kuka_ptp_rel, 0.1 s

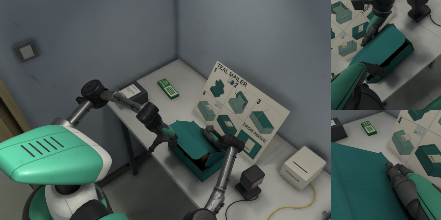R joints 82 22 -63 58 100 -76 4, 593 -27 933, -52 33 -79, 75 63 -22, 31, tips 55 104 74, 27 145 95, 5 153 102, -18 145 98, -39 121 88. L joints 103 29 -71 110 84 -104 74, 411 12 1056, -34 3 -94, -94 10 34, 96, tips 15 12 123, 24 -106 124, 6 -105 126, -10 -40 66, -21 -39 60. Torso joints 222. Base. Camera 59 -548 2030, 37 55 -75, 79 -61 -5

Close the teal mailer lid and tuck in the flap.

R: PTP_REL {A1 0.02, A2 -0.06, A3 -0.01, A4 -0.08, A5 -0.01, A6 -0.01, A7 -0.02}
R: GRIP(29.6)
L: PTP_REL {A1 -0.63, A2 0.85, A3 -0.66, A4 1.57, A5 -1.61, A6 1.31, A7 0.42}
